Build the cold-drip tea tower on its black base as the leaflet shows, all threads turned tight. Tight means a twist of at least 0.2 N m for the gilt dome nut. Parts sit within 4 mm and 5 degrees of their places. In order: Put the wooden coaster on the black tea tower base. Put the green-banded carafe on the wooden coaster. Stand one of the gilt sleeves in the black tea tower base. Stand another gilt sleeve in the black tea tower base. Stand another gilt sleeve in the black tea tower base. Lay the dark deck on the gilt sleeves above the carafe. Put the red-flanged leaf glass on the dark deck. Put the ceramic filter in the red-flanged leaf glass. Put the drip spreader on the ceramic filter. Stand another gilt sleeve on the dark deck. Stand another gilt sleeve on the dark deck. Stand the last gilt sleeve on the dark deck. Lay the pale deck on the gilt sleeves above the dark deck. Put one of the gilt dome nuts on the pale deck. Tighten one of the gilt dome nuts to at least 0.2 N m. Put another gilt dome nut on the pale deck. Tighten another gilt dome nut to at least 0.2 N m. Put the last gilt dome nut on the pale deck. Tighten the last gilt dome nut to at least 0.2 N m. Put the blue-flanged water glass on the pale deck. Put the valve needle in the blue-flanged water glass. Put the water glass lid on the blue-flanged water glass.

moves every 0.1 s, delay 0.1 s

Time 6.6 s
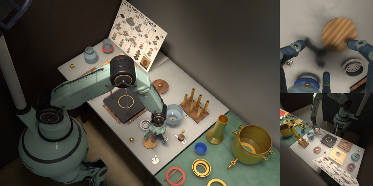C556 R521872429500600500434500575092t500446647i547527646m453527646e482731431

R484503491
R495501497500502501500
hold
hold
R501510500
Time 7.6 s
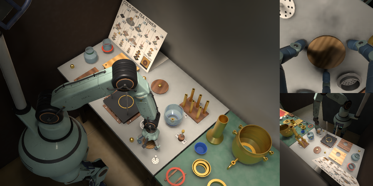C556 R515881426500600500440500580092t500446647i547527646m453527646e486737430

hold
Rt500506500i494497501m506497501
Rt500512500i489494501m511494501
Rt500512500i489494500m511494500
Rt500511500i490494500m510494500
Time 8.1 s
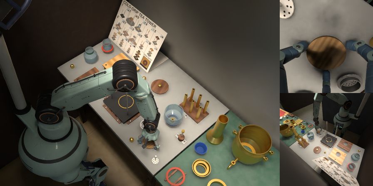C556 R515881426500600500440499580077t500455647i541524647m459524647e486737430

Rt500501499i499499499m501499499
Rt500504499i494497499m506496499
R500501500
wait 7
R500501500
hold
hold
R500499500
R500495500
R499483502500499500500
R498470506500498499500
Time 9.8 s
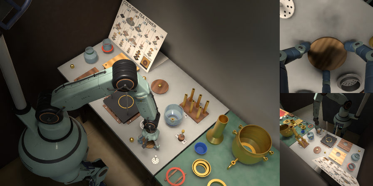C556 R515879426499600500440499580076t500456647i541524646m460523647e484734430

R496462514500495499500
R494459522500491500500
R494459525500490501500
R494459526500490501500
R493459526500490501500
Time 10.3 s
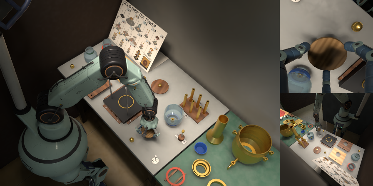C556 R513858436501600500430500571076t500456647i541524646m460523647e470717436

R493458527500490500500
R493458526500490500500
R493459526500490501500
R494459526500489501500
R494458526500489501500
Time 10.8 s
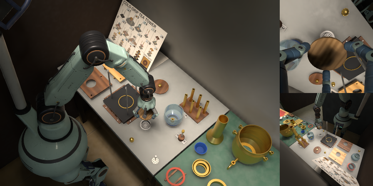C556 R509835450501600500417501556076t500456647i541524646m460523647e453703440

R493459526500490500500
R492459527500490500500
R490461526500489501500
R487461527501489501500
R484462528501489501500
